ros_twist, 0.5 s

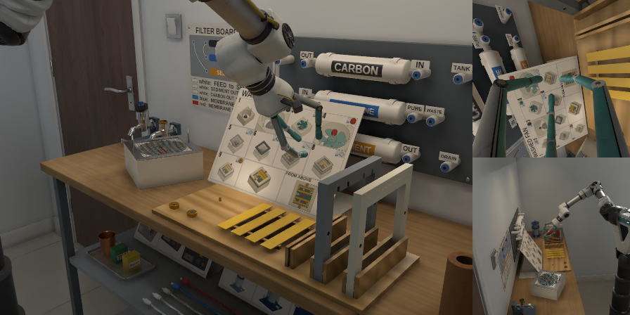R 375 -685 210, 63 -29 -72, -25 81 -53, 44, tips 0 -28 200, 25 14 200, -25 15 200. Base. Camera -600 -951 513, 86 39 -32, 41 -91 -1

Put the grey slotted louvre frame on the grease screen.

twist: {linear: {x: -0.166, y: -0.143, z: 0.060}, angular: {x: 0.73, y: 0.39, z: -0.85}}
gripper: {position: 0.044}
thumb: {thumb_x: 0.000, thumb_y: 0.000, thumb_z: 0.000}
index: {index_x: 0.000, index_y: 0.000, index_z: 0.000}
middle: {middle_x: 0.000, middle_y: 0.000, middle_z: 0.000}
cmd_vel: {linear: {x: 0.000, y: 0.000}, angular: {z: 0.000}}
